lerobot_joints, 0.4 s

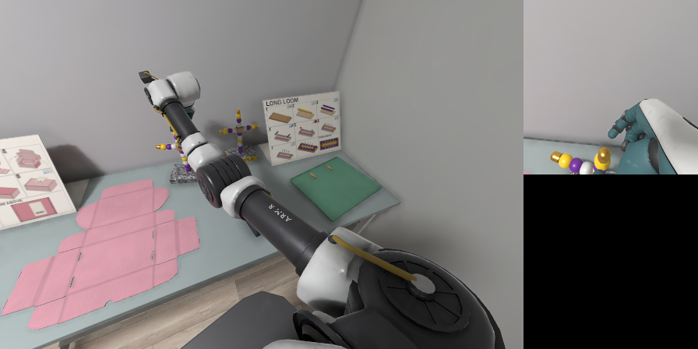R joints 77 -6 41 -4 -69 43, 787 -149 274, 22 40 -89, 87 -49 0, 28, tips 15 17 124, 15 76 126, 7 44 74, -10 40 66, -22 40 59. Torso joints 305. Base. Head -35 41. Camera 94 -51 628, 56 -43 -70, -58 -81 4
{"j1.pos": 76.5, "j2.pos": -5.8, "j3.pos": 41.3, "j4.pos": -4.1, "j5.pos": -69.4, "j6.pos": 43.2, "grip.pos": 29, "thumb_x.pos": 14.5, "thumb_y.pos": 17.2, "thumb_z.pos": 123.8, "index_x.pos": 14.7, "index_y.pos": 76.2, "index_z.pos": 125.7, "middle_x.pos": 6.5, "middle_y.pos": 43.6, "middle_z.pos": 73.7, "ring_x.pos": -9.5, "ring_y.pos": 40.4, "ring_z.pos": 65.8, "little_x.pos": -21.7, "little_y.pos": 39.6, "little_z.pos": 59.1, "t1.pos": 305.3, "forward.pos": 0.0, "left.pos": 0.0, "turn_left.pos": 0.0, "pan.pos": -35.5, "tilt.pos": 41.3}

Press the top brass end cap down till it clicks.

{"j1.pos": 80.6, "j2.pos": -2.8, "j3.pos": 47.4, "j4.pos": -1.1, "j5.pos": -79.5, "j6.pos": 40.7, "grip.pos": 29, "thumb_x.pos": 14.6, "thumb_y.pos": 17.3, "thumb_z.pos": 123.8, "index_x.pos": 14.7, "index_y.pos": 76.0, "index_z.pos": 125.2, "middle_x.pos": 6.5, "middle_y.pos": 43.7, "middle_z.pos": 73.8, "ring_x.pos": -9.5, "ring_y.pos": 40.5, "ring_z.pos": 66.0, "little_x.pos": -20.7, "little_y.pos": 38.8, "little_z.pos": 60.0, "t1.pos": 305.3, "forward.pos": 0.0, "left.pos": 0.0, "turn_left.pos": 0.0, "pan.pos": -35.6, "tilt.pos": 41.4}
